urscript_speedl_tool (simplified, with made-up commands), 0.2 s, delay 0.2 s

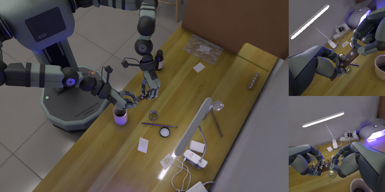R -8 795 419, 80 49 36, 37 7 -93, 0, tips 15 32 90, 16 44 91, 5 37 57, -9 35 50. L 35 819 453, -22 95 -22, -66 3 75, 19, tips 12 -21 105, 19 -52 105, 5 -52 105, -8 -36 47. Camera 985, 3 88 48, 100 -3 0

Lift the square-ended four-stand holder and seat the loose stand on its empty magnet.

right: speedl(in_tool([0.003, -0.002, 0.027, 0.05, 0.13, -0.01]), a=5)
right: rq_move(253)
right: set_thumb([0.000, 0.000, 0.000])
right: set_index([0.000, 0.000, 0.000])
right: set_middle([0.000, 0.000, 0.000])
right: set_ring([0.000, 0.000, 0.000])
left: speedl(in_tool([0.000, 0.000, 0.000, 0.00, 0.00, 0.00]), a=5)
left: rq_move(242)
left: set_thumb([0.000, 0.000, 0.000])
left: set_index([0.000, 0.000, 0.000])
left: set_middle([0.000, 0.000, 0.000])
left: set_ring([0.000, 0.000, 0.000])
